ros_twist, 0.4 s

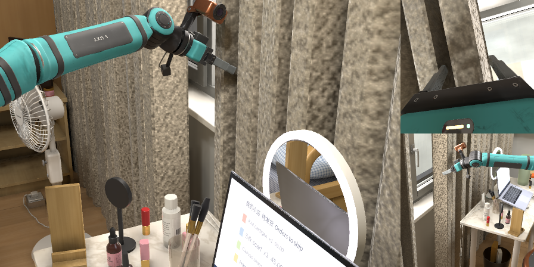R 814 -355 1180, 60 -61 -51, 71 70 0, 98. Camera -534 -775 1545, 87 31 -37, 34 -94 0

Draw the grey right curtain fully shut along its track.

twist: {linear: {x: 0.000, y: 0.000, z: 0.001}, angular: {x: 0.00, y: 0.00, z: 0.00}}
gripper: {position: 0.089}
